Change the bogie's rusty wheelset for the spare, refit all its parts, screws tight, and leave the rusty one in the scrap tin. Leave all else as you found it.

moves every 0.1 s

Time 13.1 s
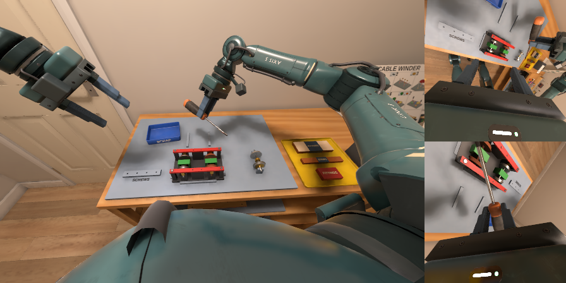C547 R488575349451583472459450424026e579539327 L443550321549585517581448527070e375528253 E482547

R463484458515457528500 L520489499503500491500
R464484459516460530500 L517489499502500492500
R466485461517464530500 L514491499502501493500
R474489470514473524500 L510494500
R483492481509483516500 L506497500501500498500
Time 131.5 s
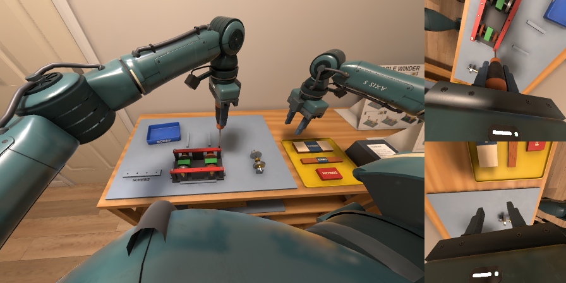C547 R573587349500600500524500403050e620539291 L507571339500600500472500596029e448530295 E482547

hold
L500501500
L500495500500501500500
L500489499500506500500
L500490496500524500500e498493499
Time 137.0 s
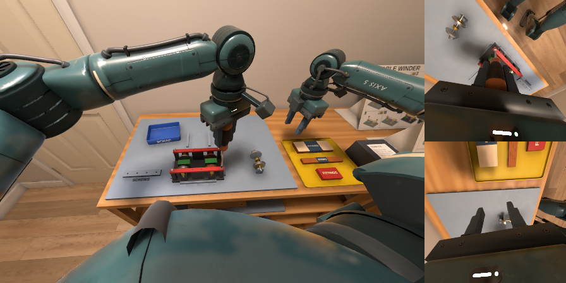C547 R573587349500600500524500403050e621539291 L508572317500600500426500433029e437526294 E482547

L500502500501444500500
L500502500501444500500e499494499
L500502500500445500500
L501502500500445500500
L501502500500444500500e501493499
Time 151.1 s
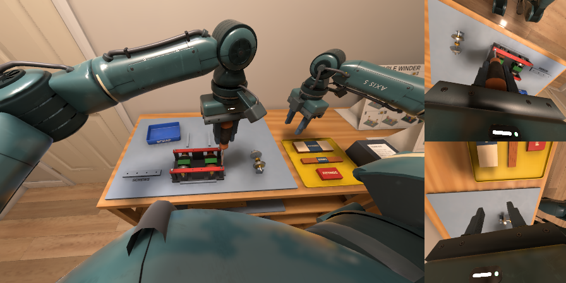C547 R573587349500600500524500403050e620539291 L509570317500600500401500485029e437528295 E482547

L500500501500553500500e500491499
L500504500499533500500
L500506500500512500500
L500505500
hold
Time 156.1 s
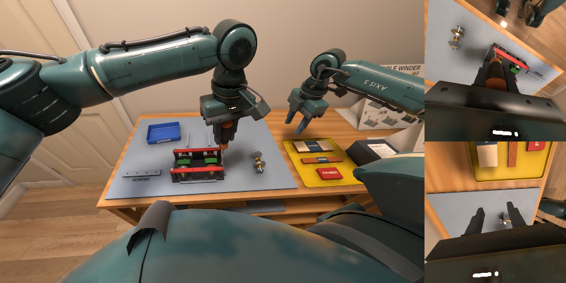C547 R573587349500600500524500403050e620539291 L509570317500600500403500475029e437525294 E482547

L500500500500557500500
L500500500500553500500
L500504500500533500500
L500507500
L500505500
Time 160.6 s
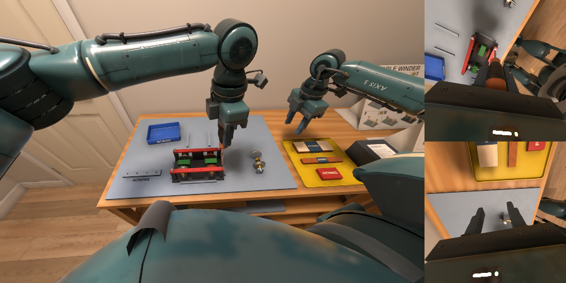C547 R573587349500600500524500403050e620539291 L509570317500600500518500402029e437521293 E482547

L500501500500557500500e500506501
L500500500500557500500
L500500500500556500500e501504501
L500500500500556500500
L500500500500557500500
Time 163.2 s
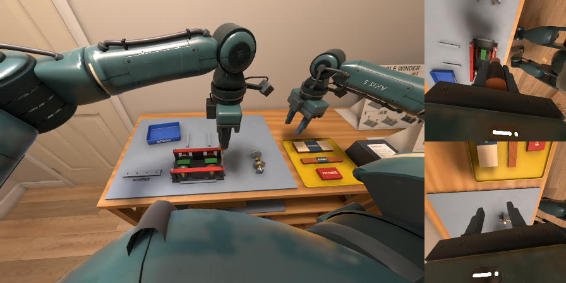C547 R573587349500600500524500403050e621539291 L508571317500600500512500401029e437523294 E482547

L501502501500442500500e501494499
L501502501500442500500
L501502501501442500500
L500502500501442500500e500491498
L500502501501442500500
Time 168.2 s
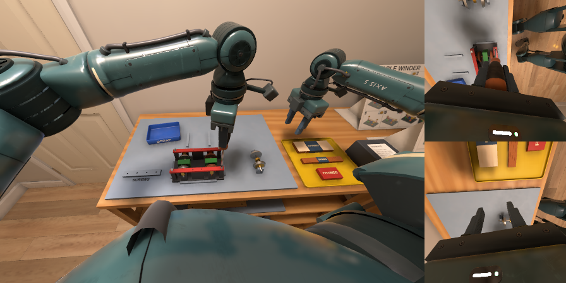C547 R573587349500600500524500403050e621539291 L508570317500600500487500401029e437524294 E482547

L500502501500443500500
L500502501500444500500
L500502501501444500500e500493499
L501502501501443500500
L501502501501443500500
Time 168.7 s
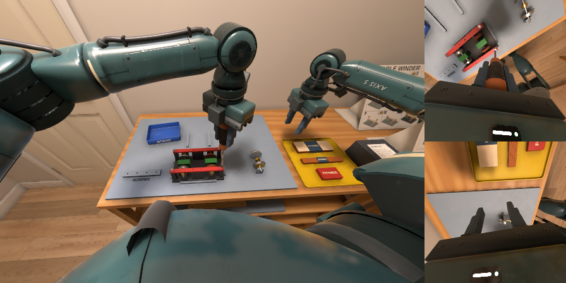C547 R573587349500600500524500403050e620539291 L508571317500600500579500439029e437522294 E482547

L500502501501443500500e499492498
L500502501501443500500
L500502501501444500500
L500502501501444501500e501491498
L500502501501443501500
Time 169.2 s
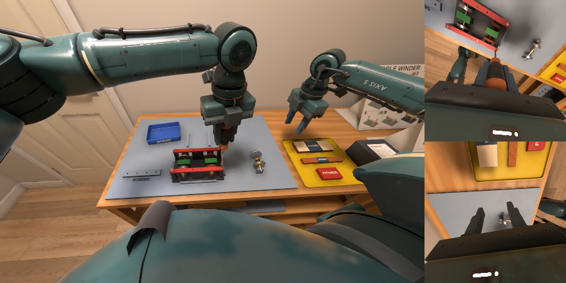C547 R573587349500600500524500403050e621539291 L509571317500600500593500538029e437518293 E482547

L500502501501443500500
L500501501501444500500e501490497
L500501501500444500500
L500501500501447501500
L500501500501467501500
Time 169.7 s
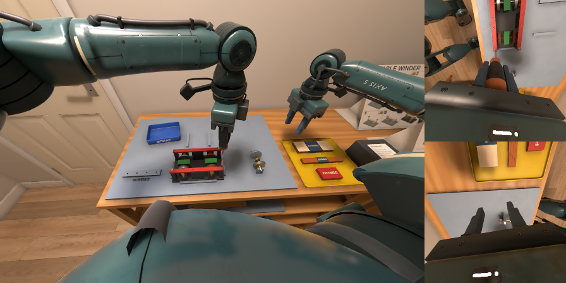C547 R573587349500600500524500403050e620539291 L509571317500600500515500599029e438513291 E482547

L500501500500489500500
hold
L500501500500500500500
hold
L500500500
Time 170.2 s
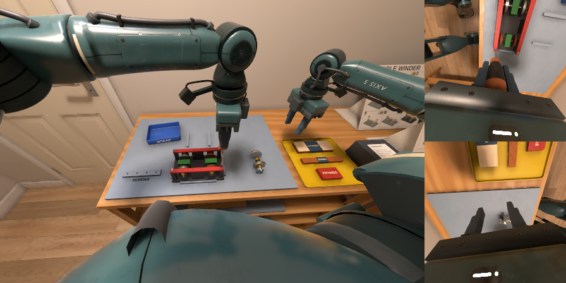C547 R573587349500600500524500403050e620539291 L509571317500600500504500600029e438513291 E482547

L500493500
L498485500
L486480501500499500500e488487494
L471480501500498500500
L458486501500497500500
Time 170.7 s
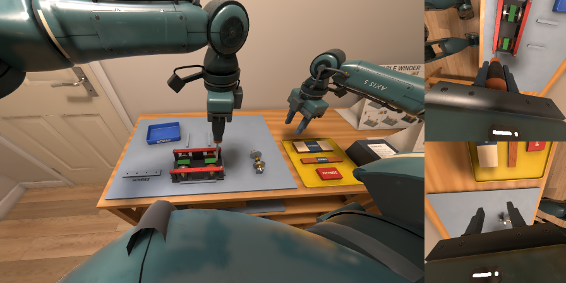C547 R573587349500600500524500403050e620539291 L502563318500600500503500600029e432508289 E482547

R498500500500500500475 L450493501500497500500
R492501499 L446496500500497500500
R482502498500501500500 L446497500500496500500
R468504496500502500500 L447497501499496500500e460500480
R456506494500503500500 L447497501499496501500
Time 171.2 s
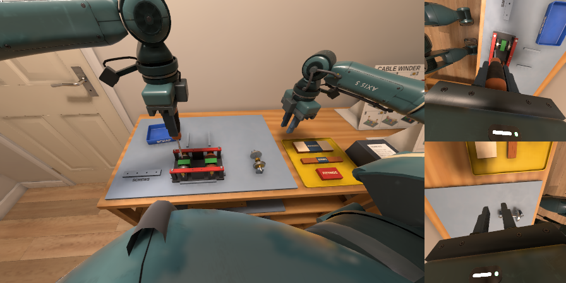C547 R565588348500600500523500403025e618540295 L474560318501600500496500600029e408508280 E482547

R450507493500503500500 L447496501500496501500
R448507493500503500500e476503530 L447496501500496500500
R447507493500503500500e472503531 L447497501500497500500
R447506493500503500500 L446497501500497500500
R447507492500503500500 L448496501500496500500
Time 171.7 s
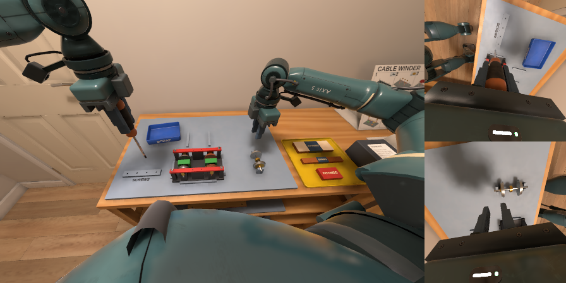C547 R537592344500600500517500401025e604543311 L444559319501600500489500599029e389511267 E482547

R447507493500503500500 L452496500500496501500
R447507493500503500500 L464498500
R447507493500503501500 L477499501500498500500
R447507493500503501500 L489499501500499500500
R448507492500503500500
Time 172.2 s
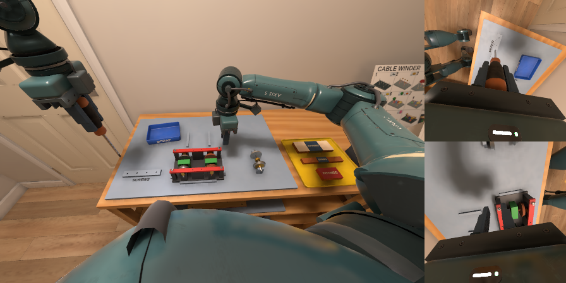C547 R508596340500600500511500401025e581548325 L427557319500600500484500599029e382514259 E482547

R449507492500503500500
R452506493
R464505495501502501500
R477503497
R489501499
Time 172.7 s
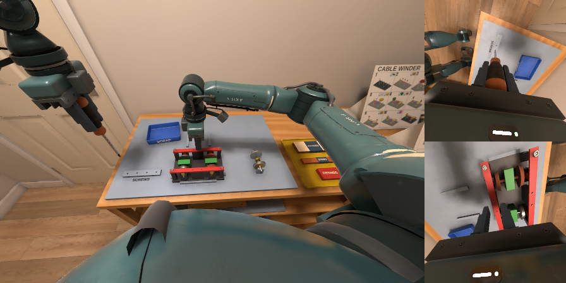C547 R486599337500600500507500400025e561550330 L427557319500600500485500599029e382514259 E482547

hold
hold
hold
hold
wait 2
R500506500
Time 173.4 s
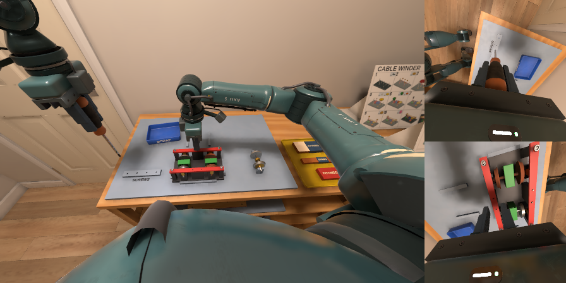C547 R485599337500600500507500400025e560550330 L427557319500600500485500599029e382514259 E482547

R500513500
R499515501
R499513501500500500475
R500508500
R500503500
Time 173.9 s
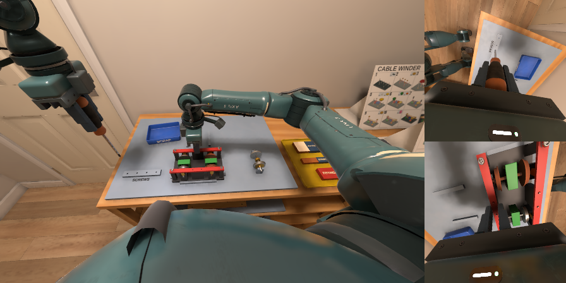C547 R485605337500600500507500400013e560553329 L427557319500600500485500599029e382514259 E482547

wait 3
R500499500
R500497500
R500495500
R500494500
R500494500
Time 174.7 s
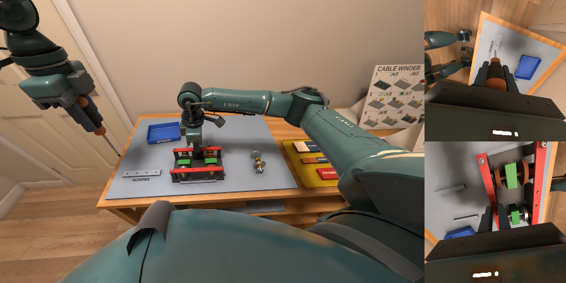C547 R485603337500600500507500400013e560552329 L427557319500600500485500599029e382514259 E482547

R500494500
R500495500
hold
hold
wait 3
R500495503
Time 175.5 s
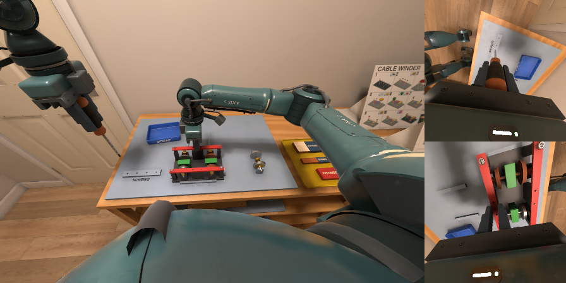C547 R485601337500600500507500400013e560551330 L427557319500600500485500599029e382514259 E482547

R501491510
R502492524
R503497538
R503500546
R504501549500500500500
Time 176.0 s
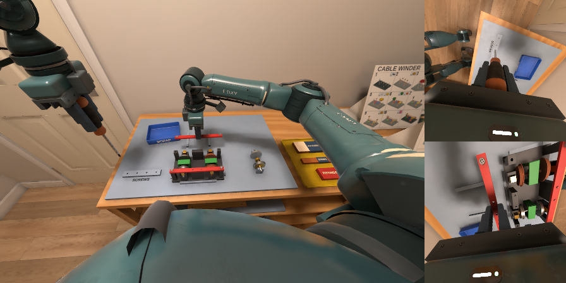C547 R486599352500600500507500400013e557549330 L427557319500600500485500599029e382514259 E482547

R504502548
R504507545
R502520532
R501531517
R501536507
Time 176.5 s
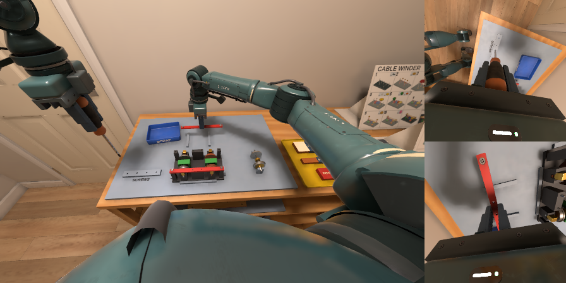C547 R487607372500600499507499400013e549550330 L427557319500600500485500599029e382514259 E482547

R500532502
R500523500
R500513500
R500505500
hold
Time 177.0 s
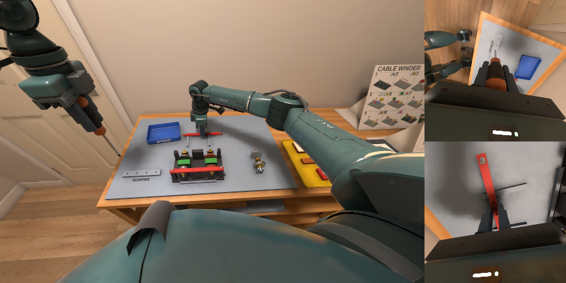C547 R487617373500600500507500400013e548555329 L427557319500600500485500599029e382514259 E482547

R500500499
hold
R500501500500500500510
hold
hold
hold
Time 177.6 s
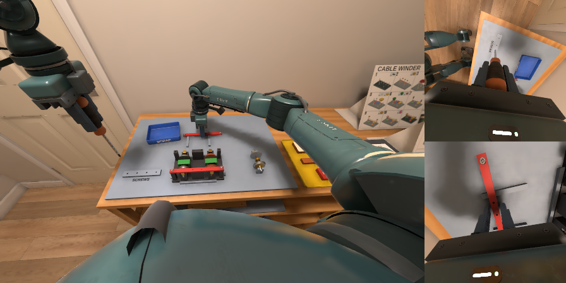C547 R487618373500600500507500400023e548555329 L427557319500600500485500599029e382514259 E482547

R500498499
R500492500
R500483500
R500469500
R500459497500500500503
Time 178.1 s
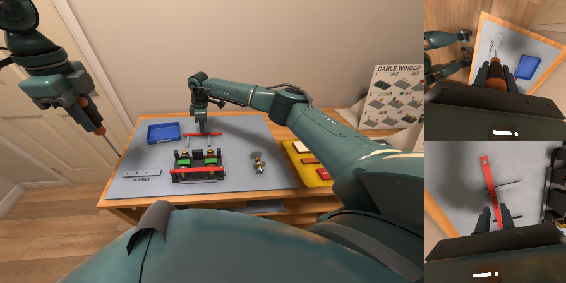C547 R487608372500600500507500400023e549552330 L427557319500600500485500599029e382514259 E482547

R500463483
R499474467
R499487457
R499496451
R499501448
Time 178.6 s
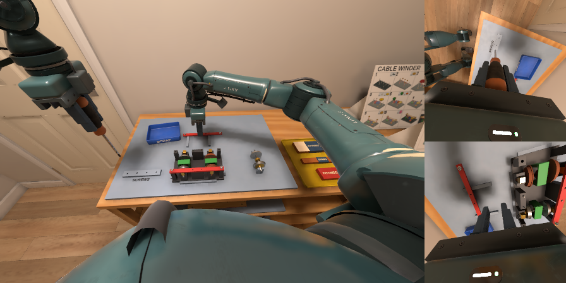C547 R487598352500600501507501400026e558548330 L427557319500600500485500599029e382514259 E482547

R499501447
R499501448
R498501448
R498501449
R499501452
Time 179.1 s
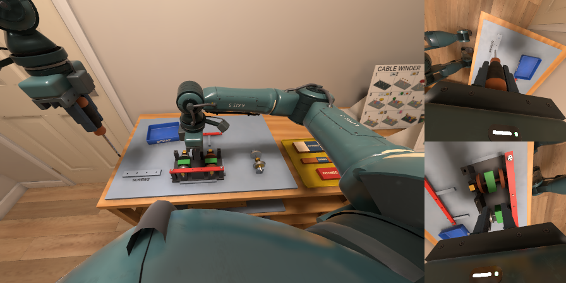C547 R487598324500600500507500400026e561551329 L427557319500600500485500599029e382514259 E482547

R499501464
R499501478
R500500490
R500500497
hold
hold
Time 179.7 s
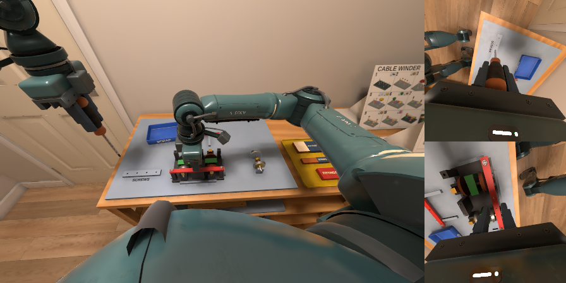C547 R486598315500600500507500400026e560552329 L427557319500600500485500599029e382514259 E482547

hold
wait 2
R500507499
R500513499
R500516500
R500514501501500500474
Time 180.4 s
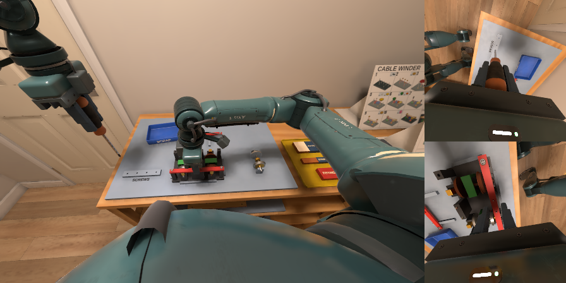C547 R486603315500600500507500400026e560554329 L427557319500600500485500599029e382514259 E482547

R500509500
hold
hold
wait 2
R500499500
R500497500
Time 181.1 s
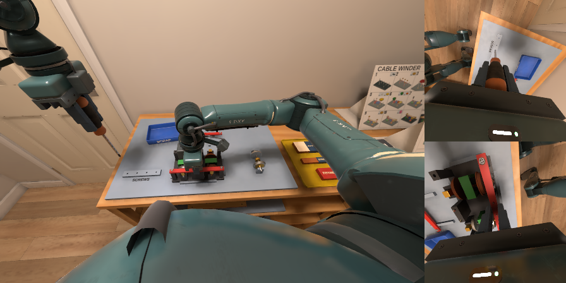C547 R486605315500600500507500400013e560555329 L427557319500600500485500599029e382514259 E482547

R500494500
R500494500
R500494500
R500494500
R500495500
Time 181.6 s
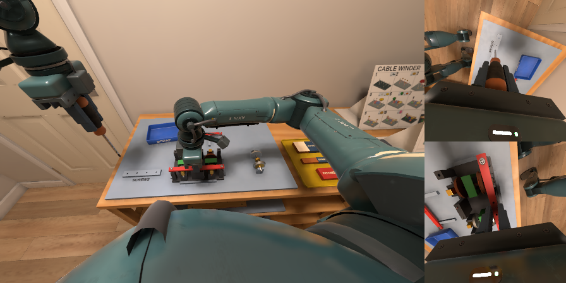C547 R486602315500600500507500400013e560554329 L427557319500600500485500599029e382514259 E482547

hold
hold
hold
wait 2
R500495505
R499491512
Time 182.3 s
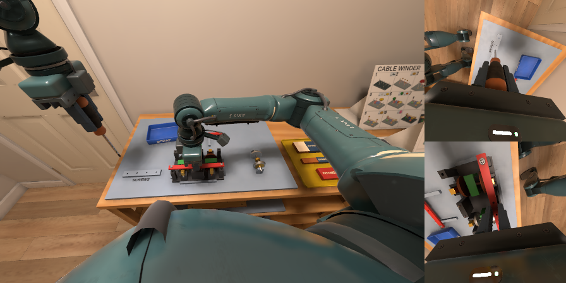C547 R486600317500600500507500400013e560553329 L427557319500600500485500599029e382514259 E482547

R498493528
R497498544
R497500552
R497500553500500500500
R497500553
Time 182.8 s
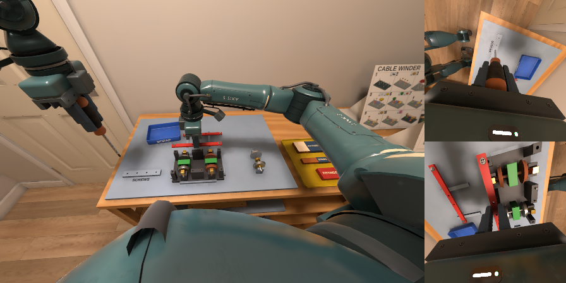C547 R485599342500600499507499400013e559550330 L427557319500600500485500599029e382514259 E482547

R497503551
R497516540
R498530527
R499537513
R500536504
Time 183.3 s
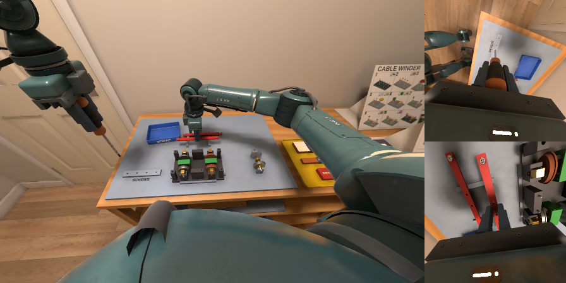C547 R483612357500600500507500400013e553553329 L427557319500600500485500599029e382514259 E482547

R500527500
R500516499
R500507499
hold
hold
R500500500499500500510
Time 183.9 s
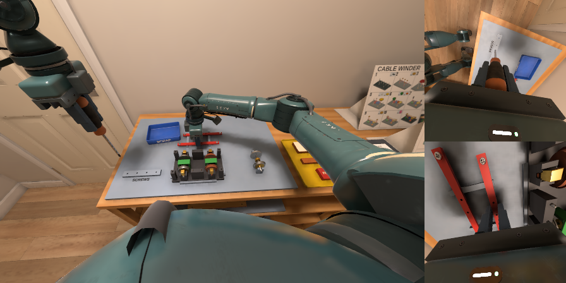C547 R483618357500600500507500400013e553557329 L427557319500600500485500599029e382514259 E482547

hold
R500500500500500500500
hold
R500496500
R500489500
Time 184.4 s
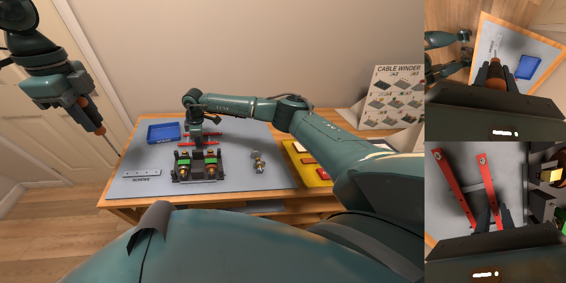C547 R484617357500600500507500400023e553556329 L427557319500600500485500599029e382514259 E482547

R499476500
R500462500
R502461497500494500500
R506470492500483500500
R509483488500473500500
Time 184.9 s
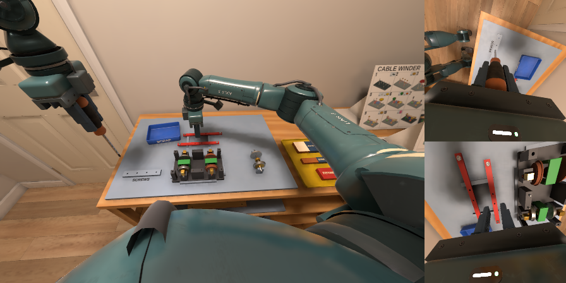C547 R485601356500600500519500402023e555549330 L427557319500600500485500599029e382514259 E482547

R511494486500465500500
R512500484499461500500
R512502483499460500500
R512503483500459499500
R512503483500459499500
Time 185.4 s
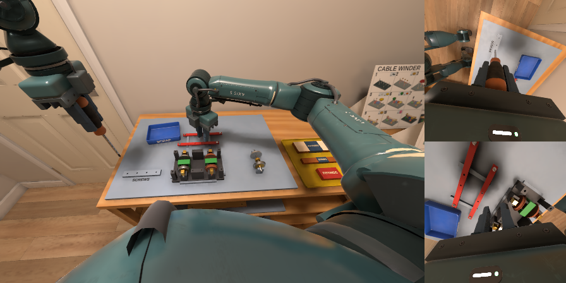C547 R491600347500600501579500439023e564548330 L427557319500600500485500599029e382514259 E482547

R512503483499460500500
R512503483499460500500
R511503485500465500500
R508502489500474500500
R504501494499484500500
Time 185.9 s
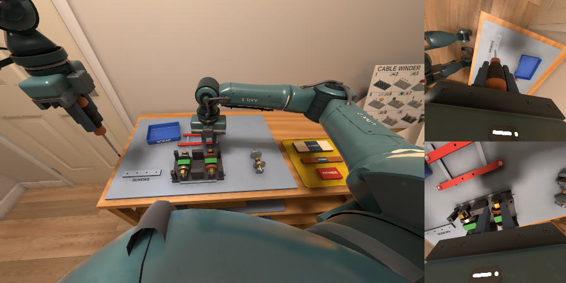C547 R497601339500600501600500501023e571548328 L427557319500600500485500599029e382514259 E482547

R502500497
R500500499500499500500
hold
hold
hold
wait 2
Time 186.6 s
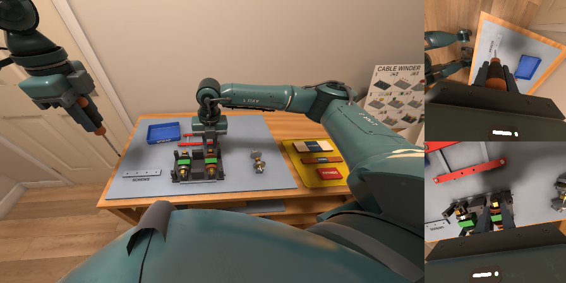C547 R497601338500600500600500507023e572548328 L427557319500600500485500599029e382514259 E482547

R501506500
R501513500
R501516500
R500515500500500500477
R500509500
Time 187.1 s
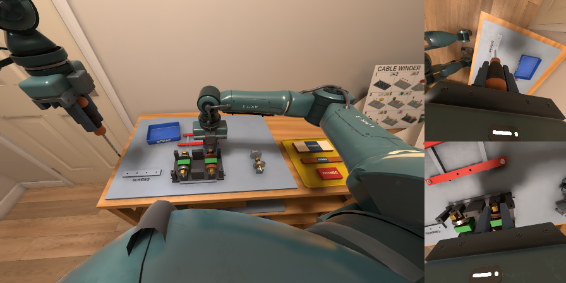C547 R497607338500600500600500507017e572551327 L427557319500600500485500599029e382514259 E482547

hold
hold
hold
hold
R500495500
R502490500
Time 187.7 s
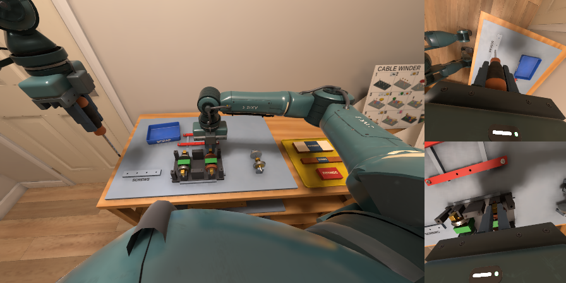C547 R498606338500600500600500507011e572551327 L427557319500600500485500599029e382514259 E482547

R510483500
R521481501
R536487503
R547498504
R544513503
